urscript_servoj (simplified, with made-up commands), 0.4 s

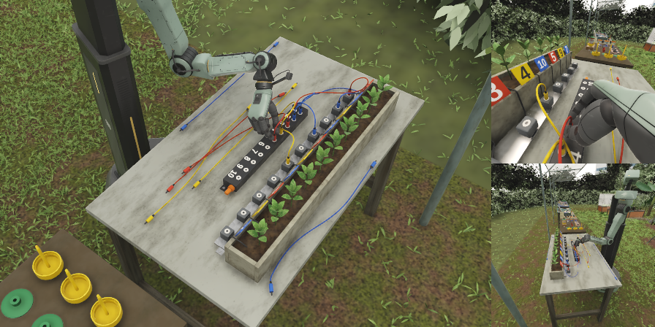R joints 55 12 100 -44 -94 106, 269 -534 872, 16 -47 -87, -94 -33 0, 6, tips 20 38 149, 21 74 151, 8 52 89, -13 48 80. Torso joints 642. Base. Camera -545 -1541 2270, 36 52 -77, 83 -56 0
servoj([0.9549, 0.2127, 1.7495, -0.7617, -1.6348, 1.8446])
rq_move(242)
set_thumb([0.020, 0.038, 0.149])
set_index([0.021, 0.074, 0.151])
set_middle([0.008, 0.052, 0.089])
set_ring([-0.013, 0.048, 0.080])
set_torso([0.642])
set_base([0.000, 0.000, 0.0000])

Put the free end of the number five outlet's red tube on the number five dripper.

servoj([0.8942, 0.1637, 1.9152, -0.7916, -1.7604, 1.7928])
rq_move(238)
set_thumb([0.019, 0.038, 0.149])
set_index([0.021, 0.076, 0.150])
